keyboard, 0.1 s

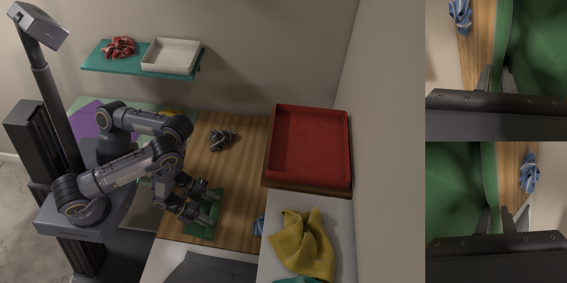R -42 1380 931, 83 53 -19, 52 -85 -12, 19. L -15 1380 1053, 83 53 -19, -52 85 12, 19. Base. Camera 2154, -1 70 72, 100 2 0

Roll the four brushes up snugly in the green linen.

-
